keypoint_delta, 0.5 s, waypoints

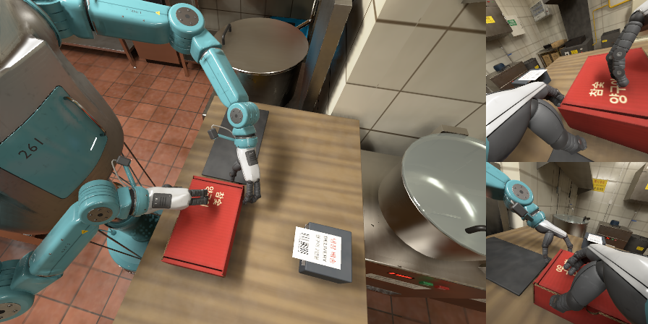R -145 555 242, 21 84 49, 97 -10 -23, 56, tips 15 11 124, 21 83 125, 5 80 125. L -13 605 271, -29 93 -24, -53 5 84, 70, tips 15 -4 124, 21 -89 125, 4 -89 125. Camera 649, 0 85 52, 100 1 0

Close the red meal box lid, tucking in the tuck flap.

R501499500504498498490502502t500506500i500494500m499495500 L503495499504500493496500506t500494500i500506500m500505500
